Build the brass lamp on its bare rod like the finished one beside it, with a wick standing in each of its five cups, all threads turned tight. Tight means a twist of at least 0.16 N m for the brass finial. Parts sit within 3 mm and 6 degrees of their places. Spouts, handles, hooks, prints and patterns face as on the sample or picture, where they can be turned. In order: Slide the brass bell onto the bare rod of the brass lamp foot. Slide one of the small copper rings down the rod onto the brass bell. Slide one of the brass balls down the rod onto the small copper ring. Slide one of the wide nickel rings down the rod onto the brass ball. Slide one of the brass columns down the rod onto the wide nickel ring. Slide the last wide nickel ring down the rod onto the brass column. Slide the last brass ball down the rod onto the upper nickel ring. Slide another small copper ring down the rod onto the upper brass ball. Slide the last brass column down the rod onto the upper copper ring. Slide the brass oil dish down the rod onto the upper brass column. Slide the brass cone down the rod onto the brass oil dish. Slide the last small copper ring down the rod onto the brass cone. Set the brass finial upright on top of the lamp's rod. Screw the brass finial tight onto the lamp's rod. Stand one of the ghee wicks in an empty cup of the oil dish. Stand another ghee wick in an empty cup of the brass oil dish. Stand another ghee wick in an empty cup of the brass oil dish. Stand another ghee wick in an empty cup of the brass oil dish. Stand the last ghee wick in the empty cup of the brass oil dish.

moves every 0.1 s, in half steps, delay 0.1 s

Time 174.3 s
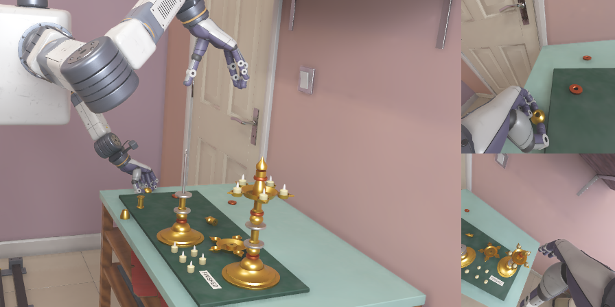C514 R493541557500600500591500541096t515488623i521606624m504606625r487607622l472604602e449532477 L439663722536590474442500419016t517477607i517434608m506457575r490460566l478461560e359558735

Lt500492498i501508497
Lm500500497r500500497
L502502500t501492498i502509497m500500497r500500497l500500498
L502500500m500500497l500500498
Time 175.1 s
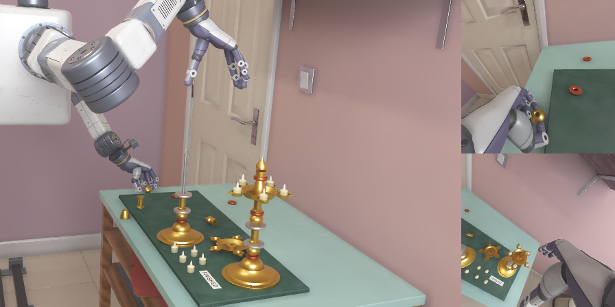C514 R493541557500600500591500541096t515488623i521606624m504606625r487607622l472604602e449532477 L439661721536590475442500419013t517474607i518434608m506457568r490460560l479460554e358557735

L518448454500504500500m500500497l500500498
L526446436500506500500
L530444424500510500500
L531444418500512500500m500499498r499499499l500499499
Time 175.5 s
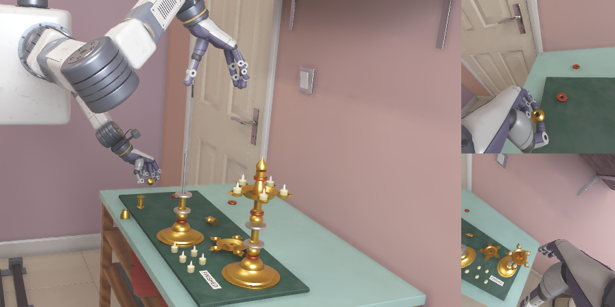C514 R493541557500600500591500541096t515488623i521606624m504606625r487607622l472604602e449532477 L442651712535590474440500420013t517474607i517434608m506457564r491459557l479460552e357553736

L531442416500514500500e536490502
L533440417500516500500
L533440418500516500500m500499500r500498499l500499499
L533442418498516500500
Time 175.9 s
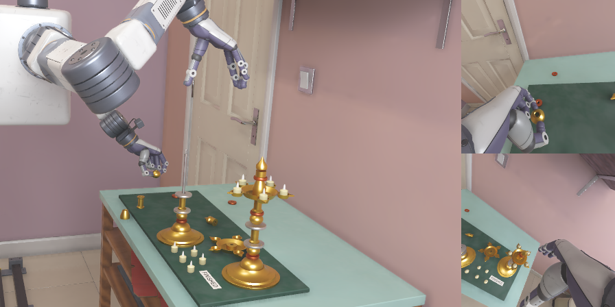C514 R493541557500600500591500541096t515488623i521606624m504606625r487607622l472604602e449533477 L449638694532590471432500426014t517474607i517434608m506456563r490459556l478459551e364552737

L531442418498516500500e554490495
L531442416500516500500
L531442418500514500500
L533442418500514500500
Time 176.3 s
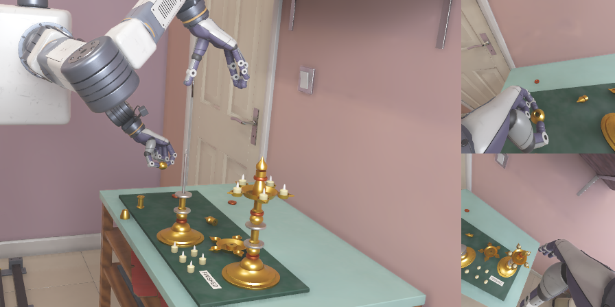C514 R493541557500600500591500541096t515488623i521606624m504606625r487607622l472604602e449532477 L456626676528590467424500435014t517474607i517434608m506455563r490457555l478458550e375550736

L533440417500516500500e579484479
L533442418500516500500e579478478
L533442418498516500500e578476471
L531442418498516500500
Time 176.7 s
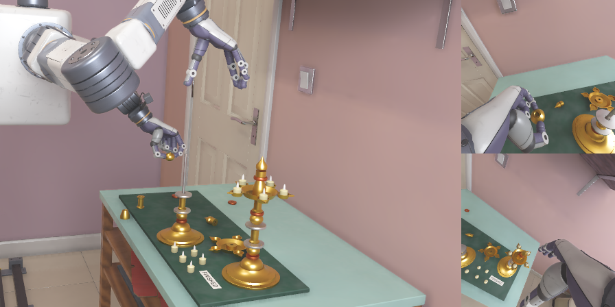C514 R493541557500600500591500541096t515488623i521606624m504606625r487607622l472604602e449532477 L463613659524590464417500444014t517474607i517434608m506455563r490457555l478458550e391548732

L531440418500516500500
L531440418500514500500e577474455
L533442418500512500500e575466454
L532444420500510500500e570470451
